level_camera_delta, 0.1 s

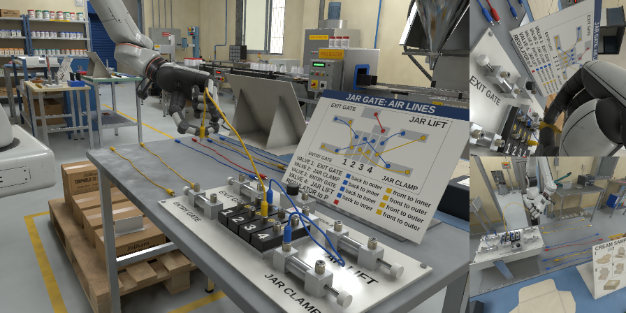R -71 209 863, 25 69 -68, 95 -3 32, 0, tips 24 52 155, 26 78 157, 10 64 89, -14 61 80, -31 60 72. Base. Camera 390, 1 29 96, 100 -2 0

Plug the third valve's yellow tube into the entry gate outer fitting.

R494524485482499495500t504522488i505478486m500500500r499500500l501499500 B500500500
